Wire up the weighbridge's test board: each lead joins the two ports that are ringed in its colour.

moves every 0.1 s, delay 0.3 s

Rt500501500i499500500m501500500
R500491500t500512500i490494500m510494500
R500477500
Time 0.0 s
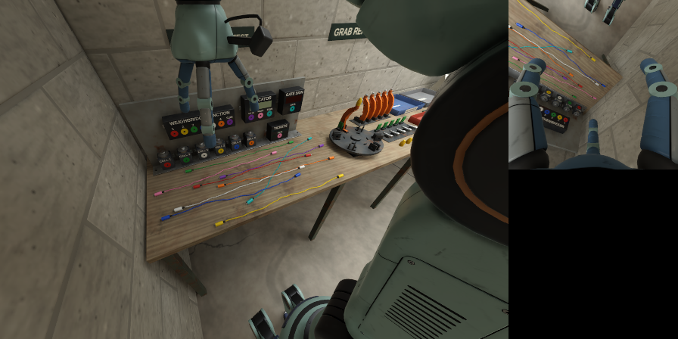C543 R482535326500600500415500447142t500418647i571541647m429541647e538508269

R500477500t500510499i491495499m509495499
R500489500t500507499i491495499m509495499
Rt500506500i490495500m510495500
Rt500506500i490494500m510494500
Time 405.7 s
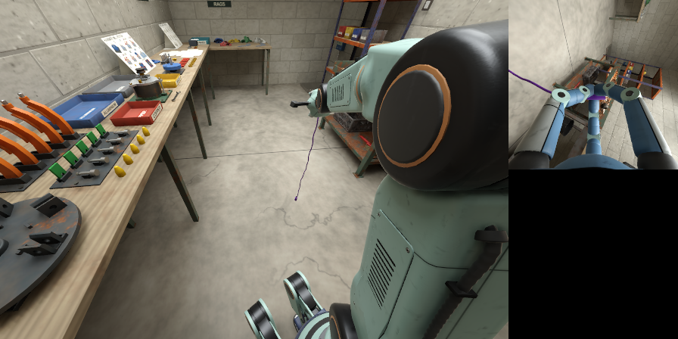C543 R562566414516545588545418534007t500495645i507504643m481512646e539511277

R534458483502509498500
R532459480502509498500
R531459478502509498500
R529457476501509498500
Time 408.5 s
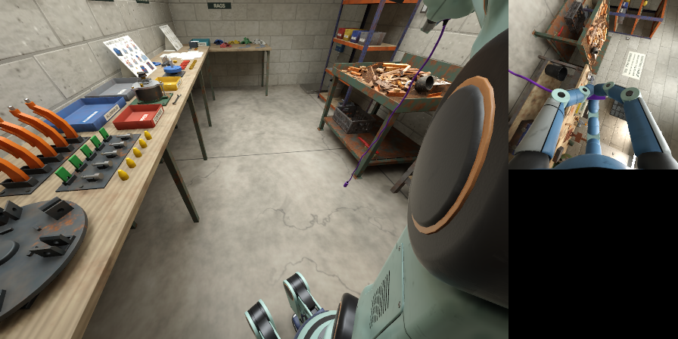C543 R605501379557534575547412505007t500495645i507504643m481512646e531508259

R500478500e507476495
R500480500501500500500e506476495
R500481500e506477495
R500480500e506477497
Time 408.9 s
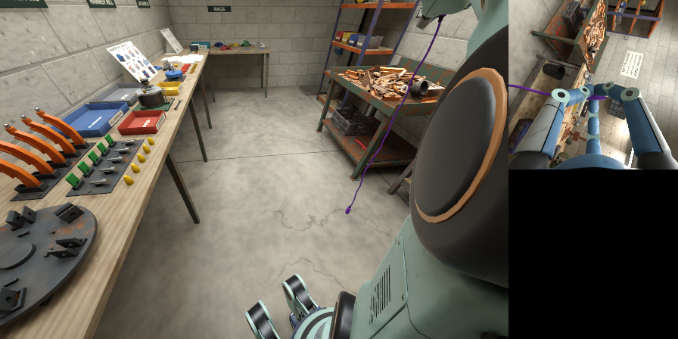C543 R603500382557534575547412505007t500495645i507504643m481512646e533508261

R500480501m514487492e505477498
R500479501e505478498
R499480500e504479498
R499481500m516491492e504479498
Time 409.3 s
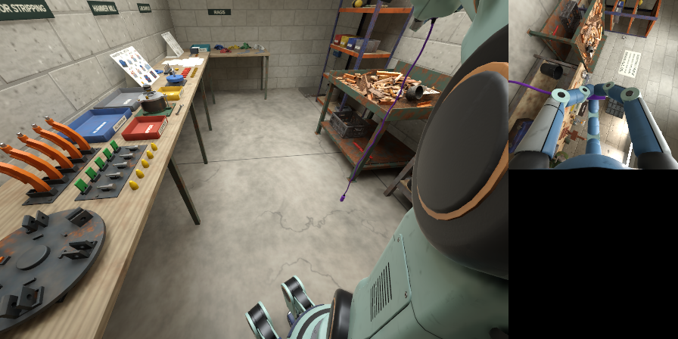C543 R602501385557534575547412504007t500495645i507504643m481512646e534506262

R500480500e504479499
R500480501e503480500
R500481501e503481500
R500482500e502481500
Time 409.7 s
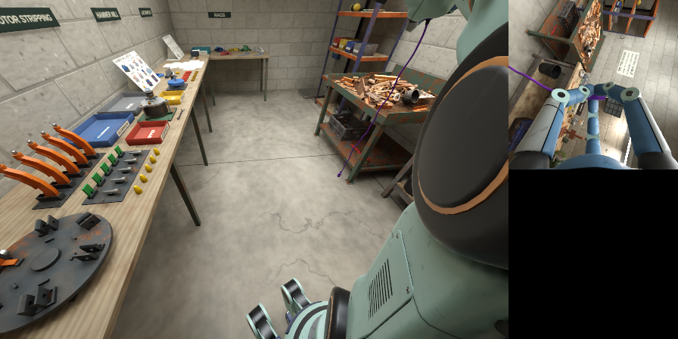C543 R600501387557534575547412504007t500495645i507504643m481512646e535506263

R500480500e502481500
R499479500e502480500
R499479500e502479500
R500479500e501479500
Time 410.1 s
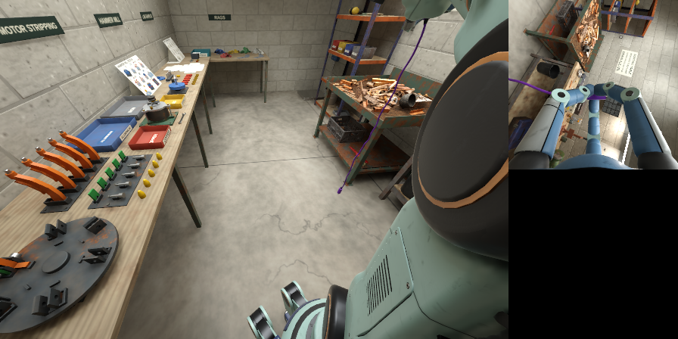C543 R600501388557534575547412504007t500495645i507504643m481512646e535506263

R500479500m514489492e501479500
R500478500e501479500
R500479500e501478500
R500480500e501478500
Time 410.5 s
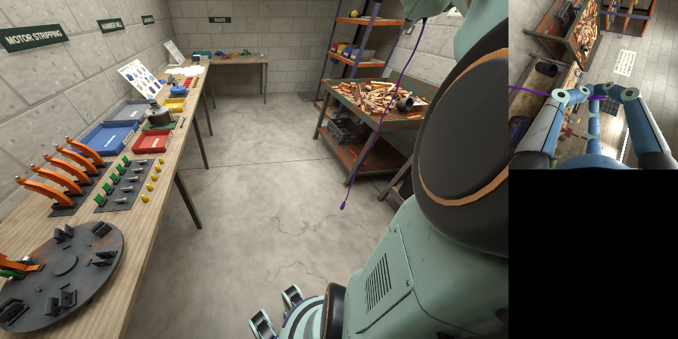C543 R599500388557534575547412504007t500495645i507504643m481512646e536507264

R500481500e501478499
R500480500e501477499
R500481500e501476498
R500484501e501476497
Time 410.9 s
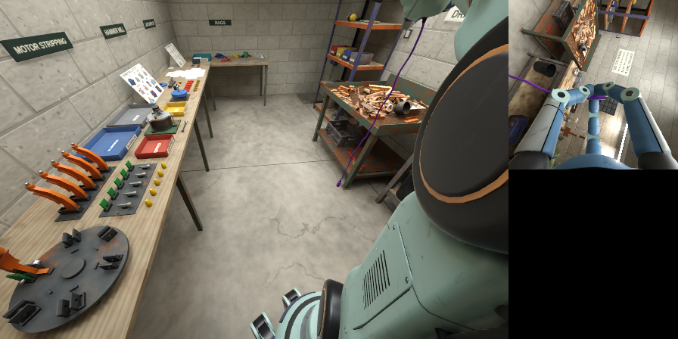C543 R599500388557534575547412504007t500495645i507504643m481512646e536507264

R500488500e501478497
R499493501e501486498
R499498500499500500500e501495500
R501500499
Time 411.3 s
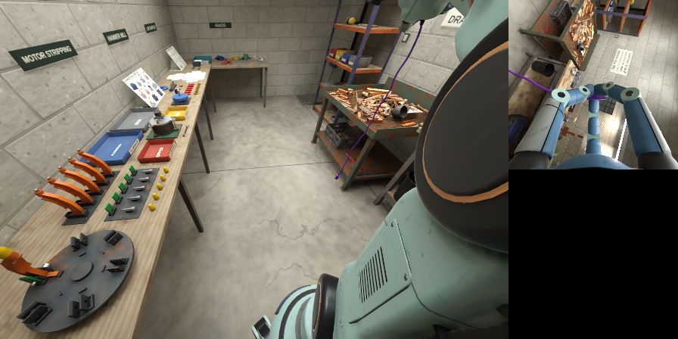C543 R599502389557534575547412504007t500495645i507504643m481512646e536507263

hold
Rm514488492
hold
hold
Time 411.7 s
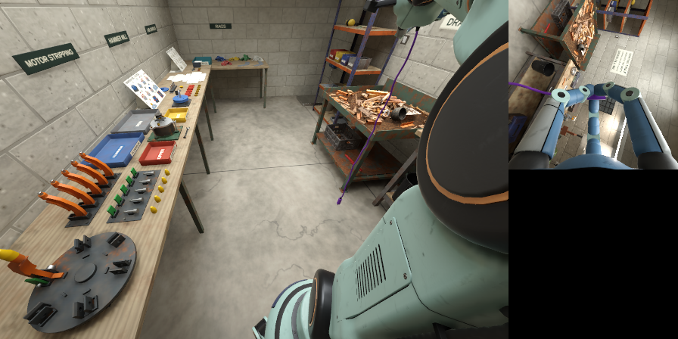C543 R599504390557534575547412505007t500495645i507504643m481512646e536506263

hold
hold
hold
hold
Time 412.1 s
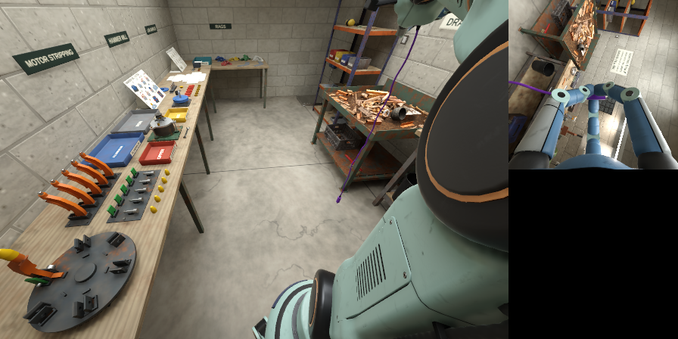C543 R599504390557534575547412505007t500495645i507504643m481511646e536506263

hold
hold
hold
hold
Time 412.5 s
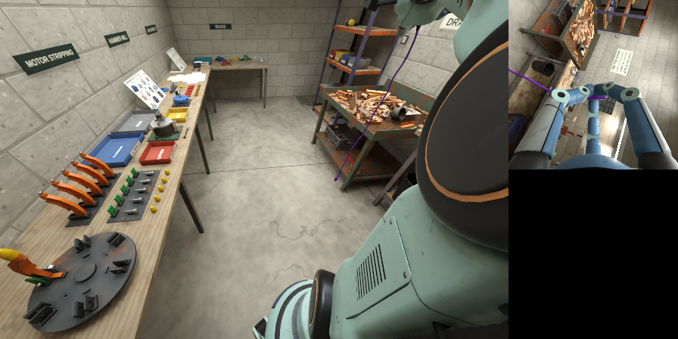C543 R599504390557534575547412505007t500495645i507504643m481511646e536506263

hold
hold
hold
hold
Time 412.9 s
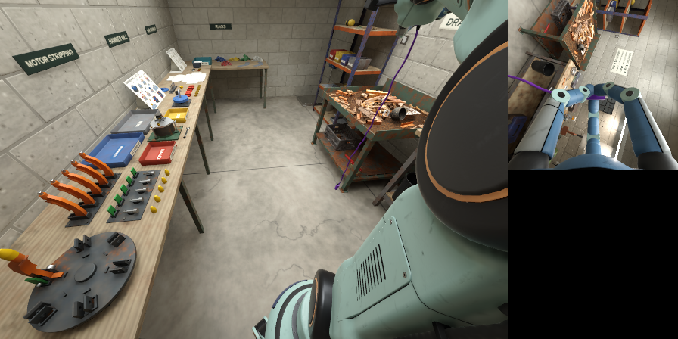C543 R599504390557534575547412505007t500495645i507504643m481511646e536506263

hold
hold
hold
hold
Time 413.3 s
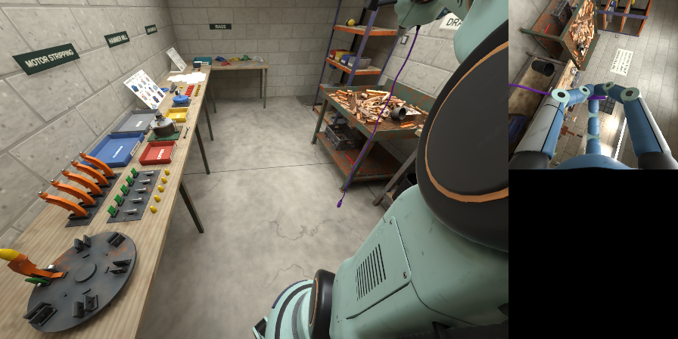C543 R599504390557534575547412505007t500495645i507504643m481511646e536506263

hold
hold
hold
hold
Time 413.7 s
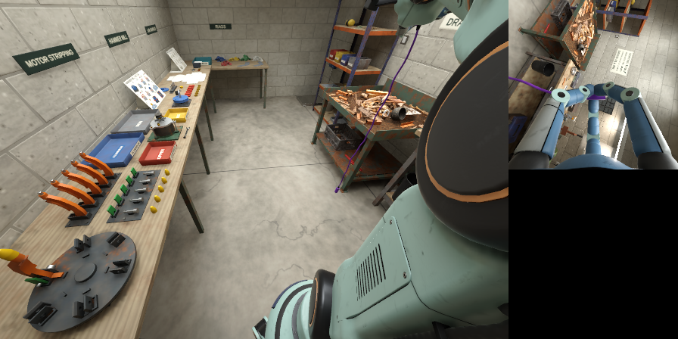C543 R599504390557534575547412505007t500495645i507504643m481511646e536506263

hold
hold
hold
hold
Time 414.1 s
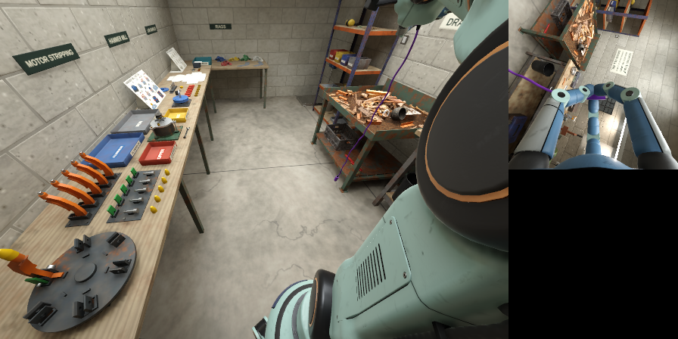C543 R599504390557534575547412505007t500495645i507504643m481511646e536506263

hold
hold
hold
hold
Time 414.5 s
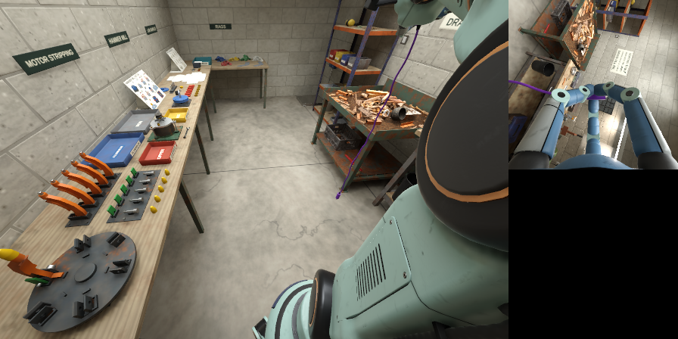C543 R599504390557534575547412505007t500495645i507504643m481511646e536506263

hold
hold
hold
hold
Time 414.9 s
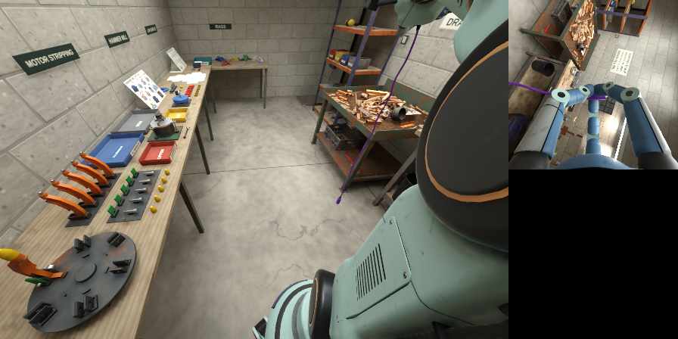C543 R599504390557534575547412505007t500495645i507504643m481511646e536506263

Rm513488492
hold
hold
hold
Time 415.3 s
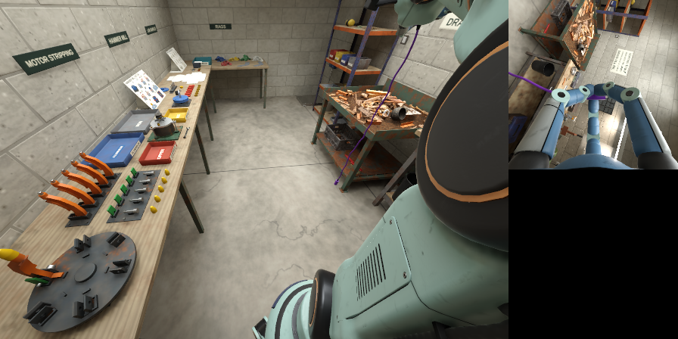C543 R599504390557534575547412505007t500495645i507504643m481511646e536506263

Rm516491492
hold
hold
hold
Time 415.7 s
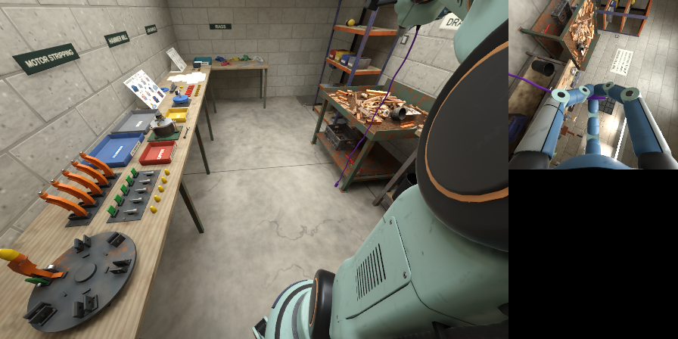C543 R599504390557534575547412505007t500495645i507504643m481511646e536506263

B500501501
B500503503
Rm514489492 B500505506
B500508508
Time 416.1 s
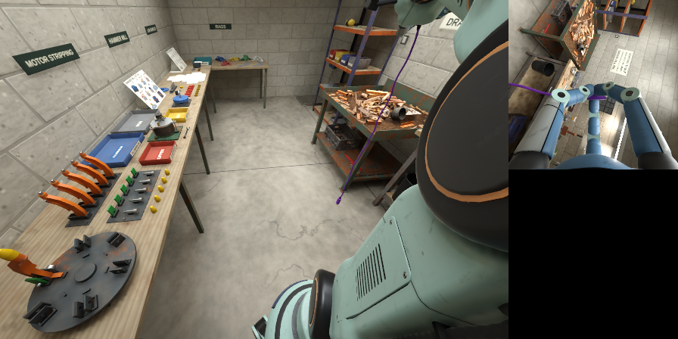C543 R599504390557534575547412505007t500495645i507504643m481512646e536506263

B499511511
B499513513
B499514515
B499516517
